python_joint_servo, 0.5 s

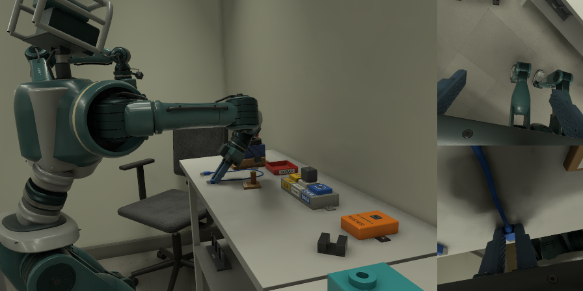R joints 88 28 -105 71 -51 89 -114, 445 -115 16, -54 29 -79, -48 -88 0, 14. L joints -16 127 36 118 -51 86 -136, 346 273 243, 0 0 -100, 0 -100 0, 110. Torso joints 299. Base. Camera -327 -1000 364, 65 73 -20, 74 -67 -6
right.servo_j([1.533, 0.492, -1.826, 1.247, -0.894, 1.549, -1.988])
right.gripper.move(0.014)
left.servo_j([-0.272, 2.220, 0.628, 2.061, -0.895, 1.502, -2.380])
left.gripper.move(0.110)
torso.move(0.299)
base.move(0.000, 0.000, 0.000)

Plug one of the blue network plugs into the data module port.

right.servo_j([1.681, 0.524, -1.833, 1.334, -0.886, 1.578, -1.904])
right.gripper.move(0.006)
left.servo_j([-0.273, 2.220, 0.628, 2.062, -0.896, 1.501, -2.379])
